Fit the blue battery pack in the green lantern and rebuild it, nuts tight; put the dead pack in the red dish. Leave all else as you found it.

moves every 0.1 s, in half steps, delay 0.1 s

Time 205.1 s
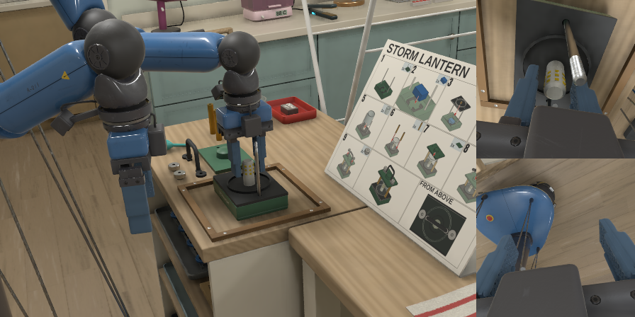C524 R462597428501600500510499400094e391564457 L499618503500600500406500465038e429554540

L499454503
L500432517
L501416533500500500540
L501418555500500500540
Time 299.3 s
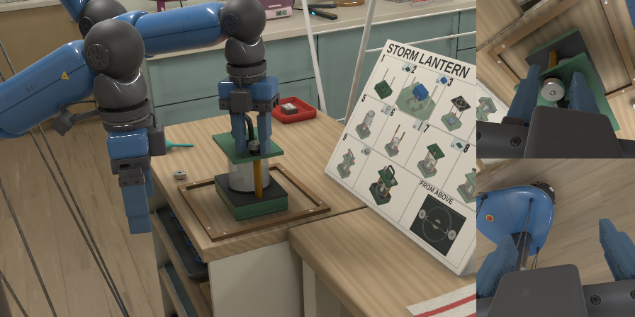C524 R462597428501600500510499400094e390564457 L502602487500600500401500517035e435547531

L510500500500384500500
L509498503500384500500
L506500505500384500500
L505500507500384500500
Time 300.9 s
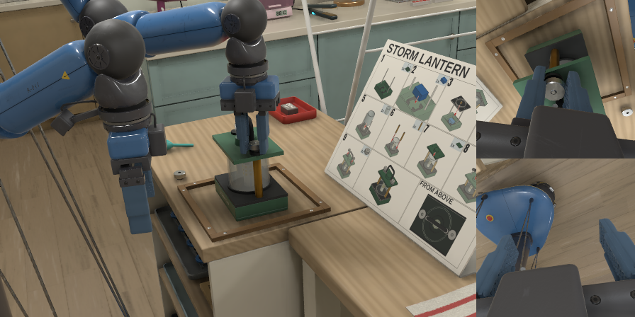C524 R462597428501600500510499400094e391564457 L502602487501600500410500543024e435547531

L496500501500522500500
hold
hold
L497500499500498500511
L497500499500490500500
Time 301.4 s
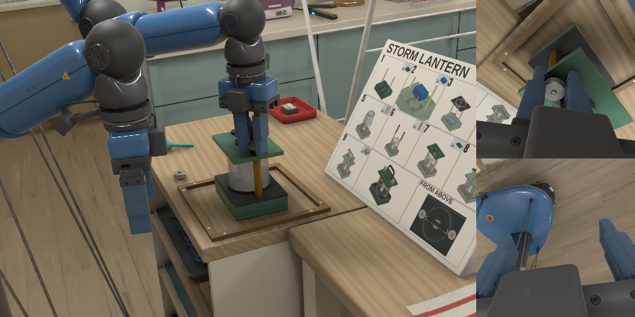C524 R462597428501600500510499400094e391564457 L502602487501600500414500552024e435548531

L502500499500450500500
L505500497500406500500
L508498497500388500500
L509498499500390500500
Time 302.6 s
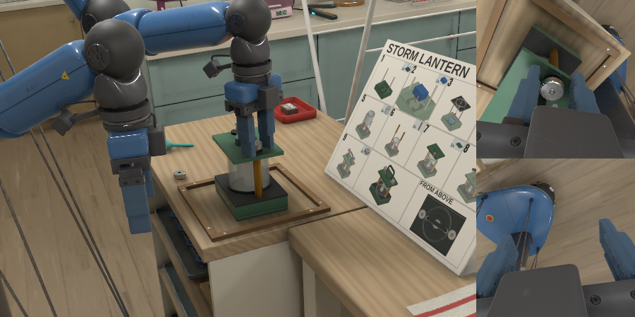C524 R462597428501600500510499400094e391564457 L504602487500600500435500424035e437546530

L502500503500436500500
L500500500500488500500
L498498497500546500500
L495498493500592500500
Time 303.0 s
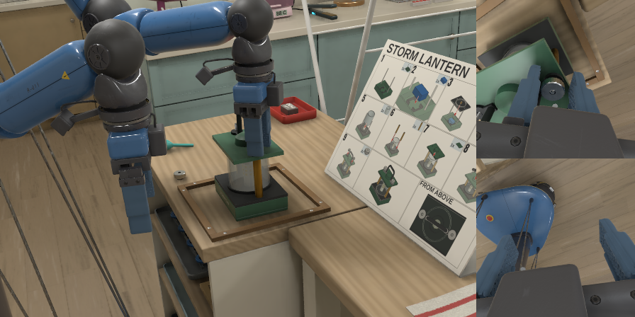C524 R462597428501600500510499400094e391564457 L505602488500600500460500408024e437546530

L493498493500612500500
L491498494500616500500
L489498495500618500500
L488498496500618500490
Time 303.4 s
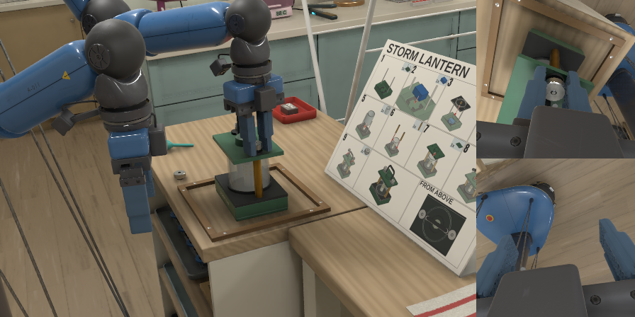C524 R462597428501600500510499400094e391564457 L504602487500600500405500469023e436546530

L489498498500616500500
L490498500500608500512
L493498500500568500500
L500498500500482500500
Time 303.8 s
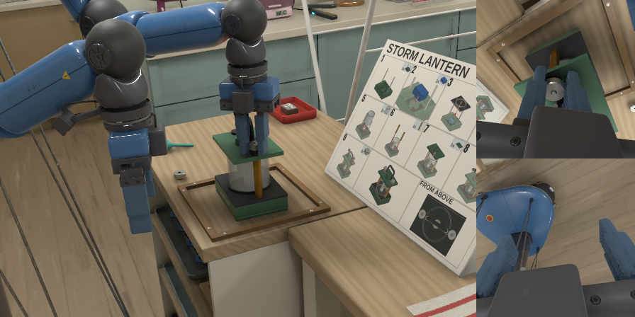C524 R462597428501600500510499400094e391564457 L502602487500600500412500547023e435547531

L502498499
hold
hold
hold
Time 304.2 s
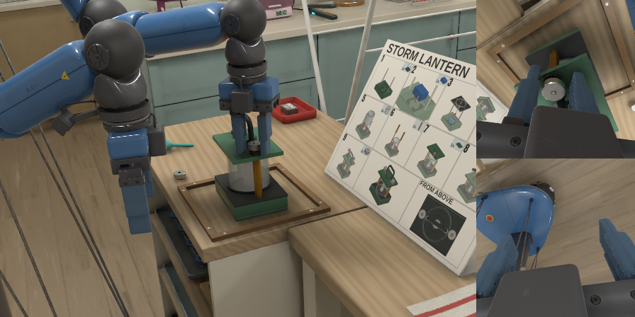C524 R462597428501600500510499400094e390564457 L502602487500600500406500535035e435547531

hold
L500500500500492500500
L503500501500456500500
L506500498500418500500
L507500500500400500500
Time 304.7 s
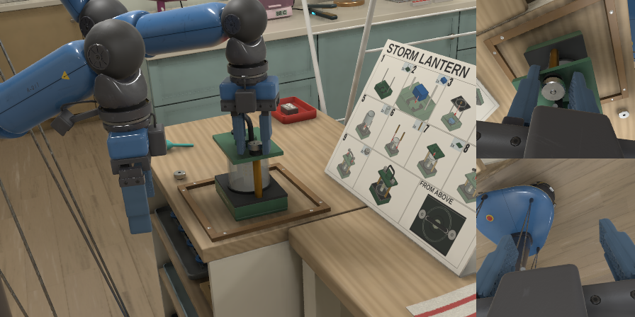C524 R462597428501600500510499400094e390564457 L503602487500600500400500503035e436547530

L508500502500396500500
L507500503500396500500
L505498504500402500500
L503498505500426500500
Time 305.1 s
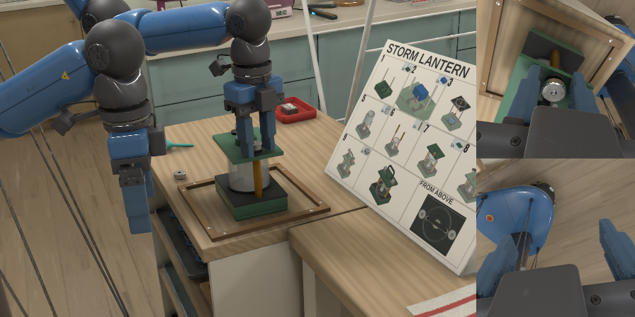C524 R462597428501600500510499400094e391564457 L504602487500600500427500431035e437546530

L502500503500452500500
L501500502500464500500
L501498502500466500500
L501498502500466500500
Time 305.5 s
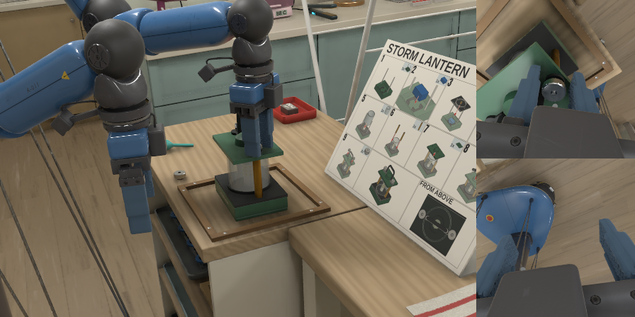C524 R462597428501600500510499400094e391564457 L505602488500600500453500412035e438546530

L501500502500468500480
L501500502500482500500
hold
L500500500500504500500
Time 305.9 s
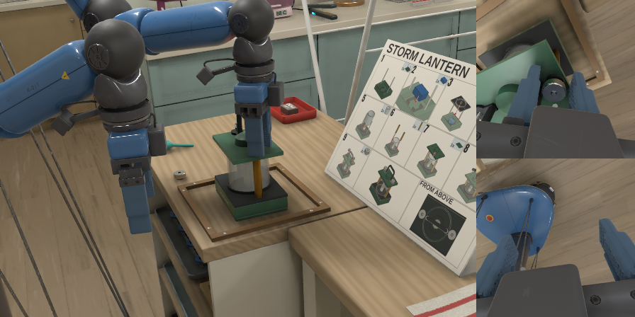C524 R462597428501600500510499400094e391564457 L505602488500600500467500406028e438546530

hold
L498500501
hold
hold
L497500499500522500500
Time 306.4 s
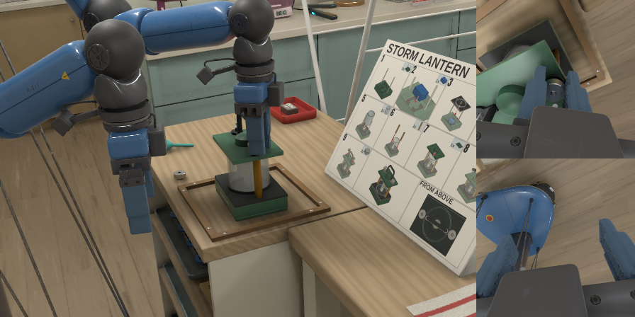C524 R462597428501600500510499400094e391564457 L505602488500600500465500406023e438546530

L498500497500544500500
L496500498500552500490
L500500500500496500500
hold
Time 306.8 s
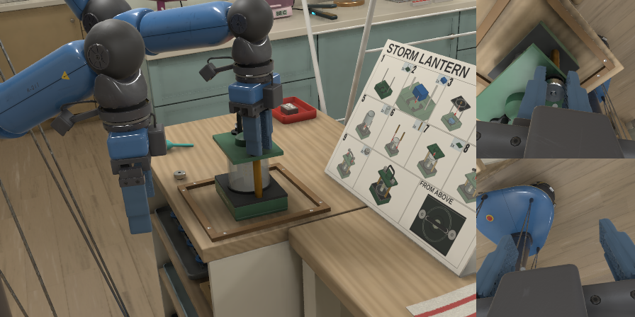C524 R462597428501600500510499400094e391564457 L505602487500600500448500415023e438546530

hold
hold
hold
L499500498500524500500
L498500497500548500500
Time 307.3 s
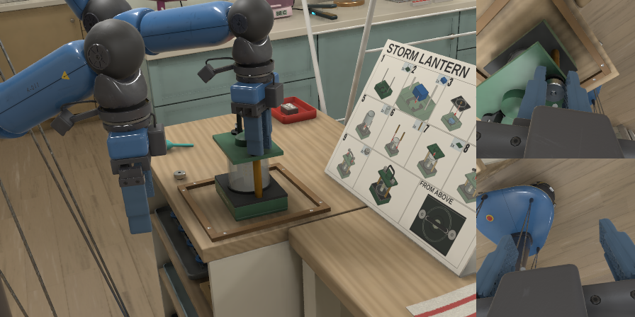C524 R462597428501600500510499400094e391564457 L505602487500600500446500416022e438546530

L496500498500558500500
L496500498500558500500
L497500499500538500500
L497500499500516500515
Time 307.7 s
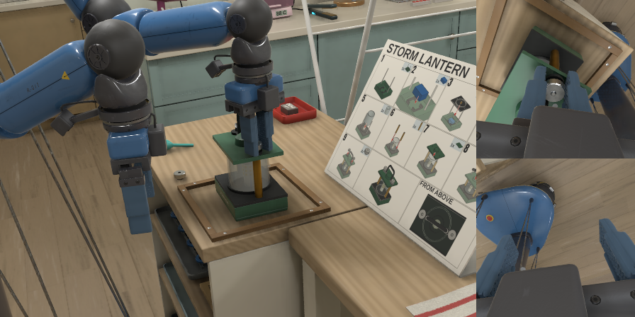C524 R462597428501600500510499400094e391564457 L504602487500600500420500440023e437546530

L498500501
hold
hold
hold
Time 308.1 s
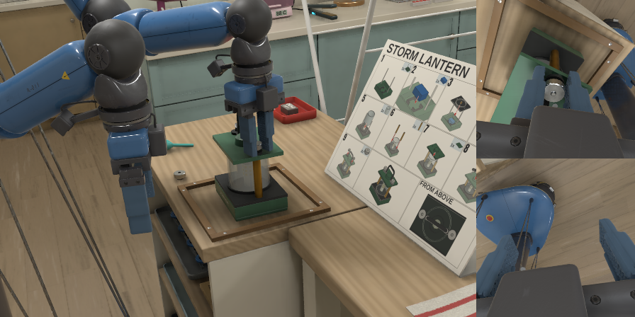C524 R462597428501600500510499400094e391564457 L504602487500600500419500442038e437546530

hold
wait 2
L500494500
L500488500
L500482500
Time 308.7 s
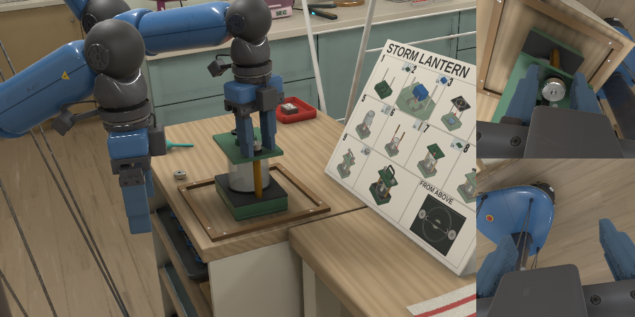C524 R462597428501600500510499400094e391564457 L504601487500600500418500443038e437546530

L496472498
L476464490500502500500
L450468481500506500500
L426492480500510500500
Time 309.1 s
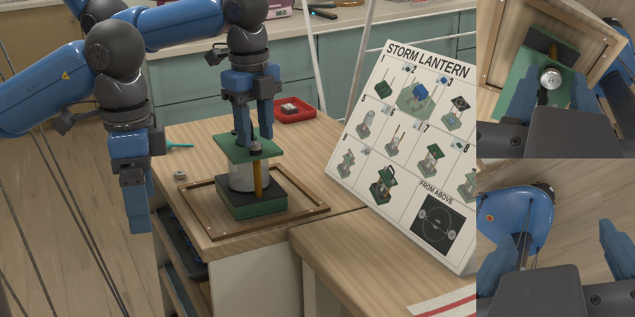C524 R462597428501600500510499400094e391564457 L501595485500600500417500444038e434548530

L412516488500510500500
L409532509501512502500
L415540531501512502500
L428544551498512501500
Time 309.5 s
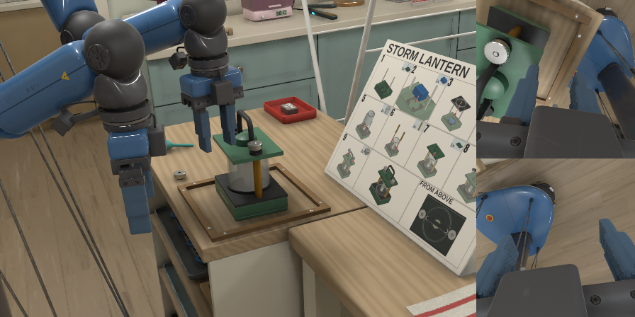C524 R462597428501600500510500400094e391564457 L482599485500600501413501451038e419557536

L440542568498510501500
L450542580501508502500
L460542583501508502500
L466542586500508500500
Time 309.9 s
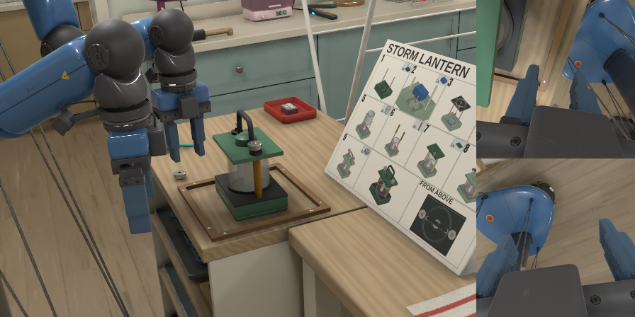C524 R462597429501600500510499400094e391564457 L469608501500600500410500457038e405563550

L470542588500506500500
L473542588500506500500
L478544588502506499500
L483548582502506499500
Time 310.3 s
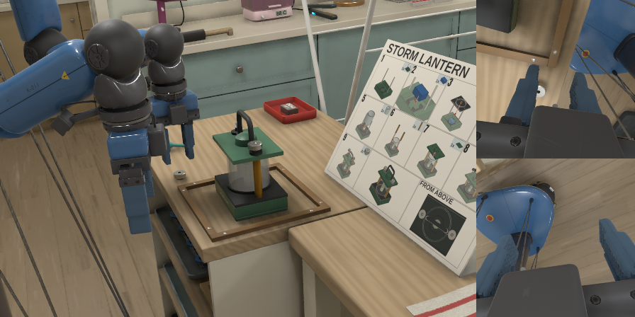C524 R462597428501600500510500400094e391564457 L463616518500600499408500462038e395564558

L486546572
L490536553501502502500
L494522531
L497510514502502499500
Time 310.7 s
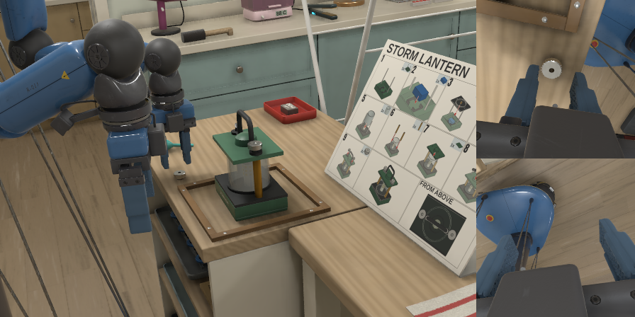C524 R462597429501600500510499400094e391564457 L460627534499600499406499465038e385564562

hold
hold
L502508499
L504518499
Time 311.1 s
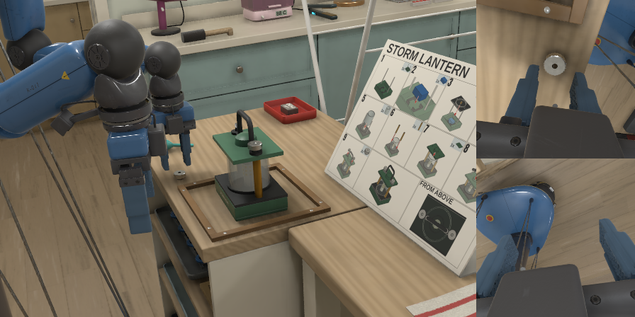C524 R462597428501600500510499400094e390564457 L460628535500600500406500465038e385564562

L504522499
L502522499
L500518500
L500512500
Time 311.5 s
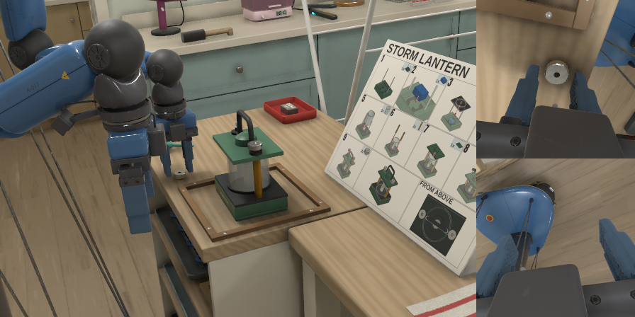C524 R462597428501600500510499400094e391564457 L461633535500600500406500465038e386564562

L498506501
hold
hold
L500500500500500500476
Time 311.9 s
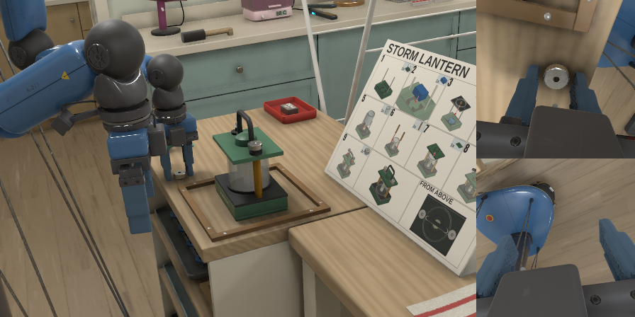C524 R462597428501600500510499400094e391564457 L460634535500600500406500465038e386564562

hold
hold
hold
hold
hold
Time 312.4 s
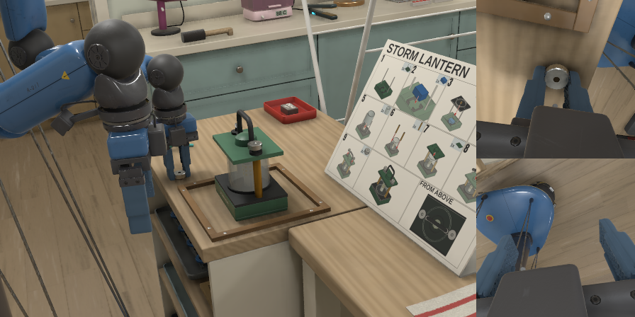C524 R462597428501600500510499400094e391564457 L461634535500600500406500465024e386564562

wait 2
L500490500
L500478500
L500462500
L500450500
